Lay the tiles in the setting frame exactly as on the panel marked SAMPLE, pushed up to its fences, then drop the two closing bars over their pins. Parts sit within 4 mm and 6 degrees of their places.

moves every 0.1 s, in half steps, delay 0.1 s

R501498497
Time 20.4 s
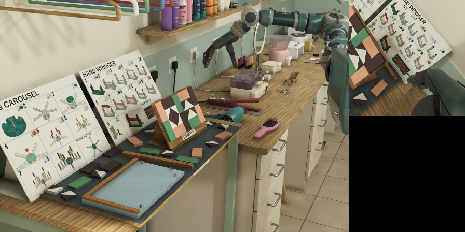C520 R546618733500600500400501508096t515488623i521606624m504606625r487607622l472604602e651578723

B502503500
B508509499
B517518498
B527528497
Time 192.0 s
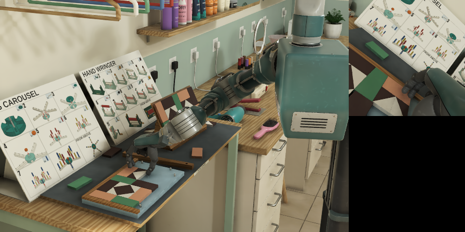C520 R473667600479597511412476542045t515516625i524575625m506575626r490540566l478540559e546622657

R499440509499504498500t500499500i500502500m500503500
R483436534498514488500t500501500
R469450560494522479500t500501500e482460515
R462470576491526476500t500501500e489462517
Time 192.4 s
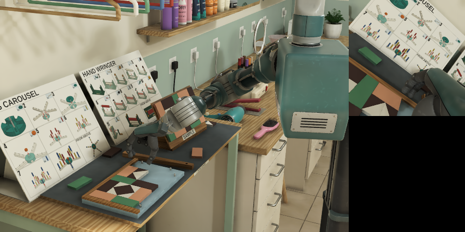C520 R473658603482598511414479546046t515515624i524577625m506577626r490540566l478540559e545619659

R464486581491528476500e494470513
R467496584493530481500e497480510
R469498590494534489500e502484510
R473498595496538495500e506486511
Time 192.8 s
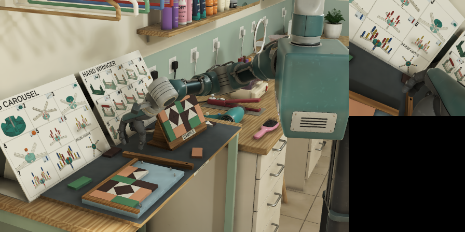C520 R466654620500600506422496563046t515516625i524577625m506578626r490540566l478540559e543613661

R477498600499538498500
R482498596502538499500
R488498594503540501500
R494498589501540502500
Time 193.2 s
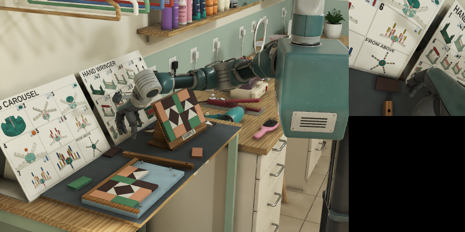C520 R461654640504600503442500581046t515516625i524577625m506578626r490540566l478540559e544610663

R501498589501538502500
R506500587500538500500e503490508
R511498583502540499500e500488506
R516498579503540501500
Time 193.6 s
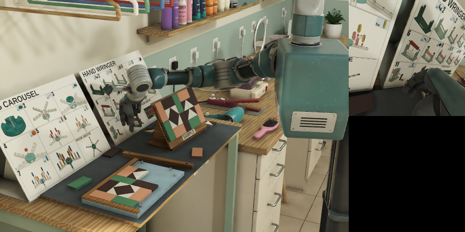C520 R461654659505600502466500594046t515516625i524577625m506578626r490540566l478540559e545609664

R520498578503538501500
R526500576500538500500
R531498574500540500500
R536498570500540500500
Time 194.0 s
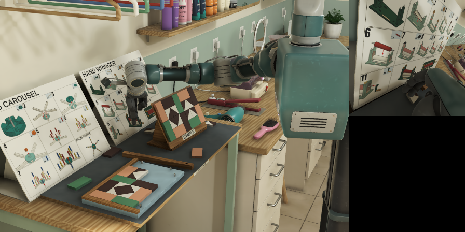C520 R464654675505600501494499600046t515516625i524577625m506578626r490540566l478540559e546608666

R538500569502538499500
R541512566502538499500
R543526559500536500500
R532540541500526500500e504504501
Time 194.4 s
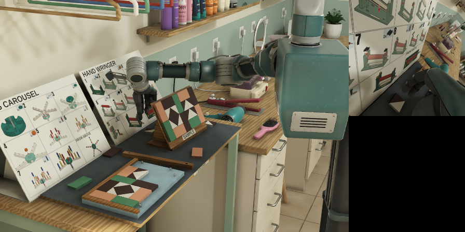C520 R472655690505600500521499598046t515516625i524577625m506578626r490540566l478540559e548607667

R519546523500514500500
R508532505
hold
hold
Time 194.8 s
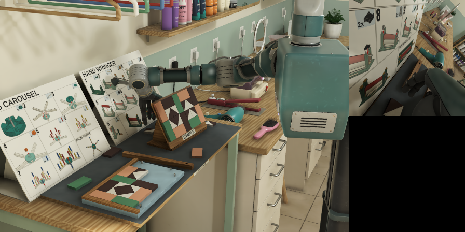C520 R476664696506600499534499594046t515516625i524577625m506578626r490540566l478540559e549609667

hold
hold
hold
R501498497e496494501
Re496480506
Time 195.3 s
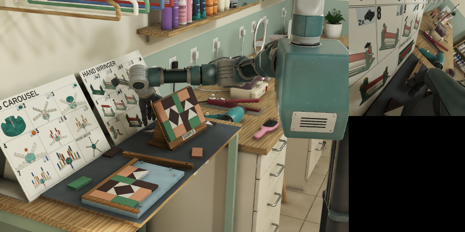C520 R476664696505600499533499594046t515516625i524577625m506578626r490540566l478540559e549609667

Re495468510
Re491466510
Re495468508
Re492468507
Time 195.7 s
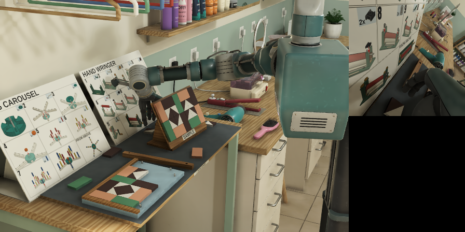C520 R476664696505600499533499594046t515516625i524577625m506578626r490540566l478540559e548603668

Re491468505
R503498497e491466505
Re489466504
hold
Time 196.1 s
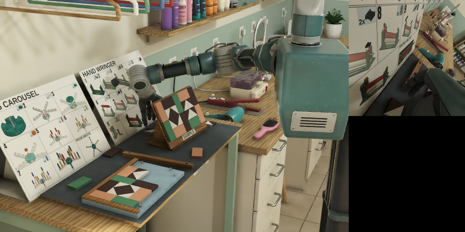C520 R476664696505600499533499594046t515516625i524577625m506578626r490540566l478540559e547596670

hold
hold
R503502497
R505520496
R505540496500502500500
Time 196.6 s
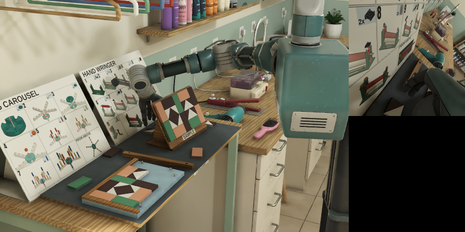C520 R476664696505600499533499594046t515516625i524577625m506578626r490540566l478540559e546594670

R503542497
R502532499
R502522499
R503516497
